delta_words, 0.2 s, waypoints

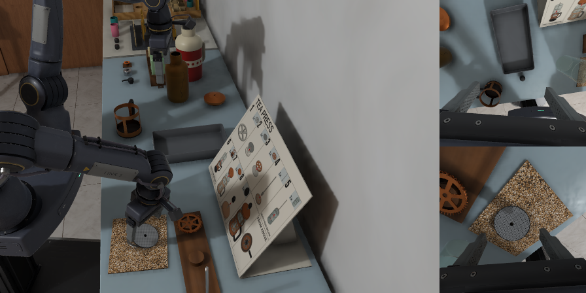R -187 847 721, -22 97 12, -57 -3 -82, 89. L -161 610 1119, 0 100 0, -6 0 -100, 110. Base. Camera 912, 1 63 78, 100 -1 0

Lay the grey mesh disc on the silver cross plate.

R right 6 down 6 near 2 tipaway 3 ccw 8 tipleft 3 L right 0 B500500500
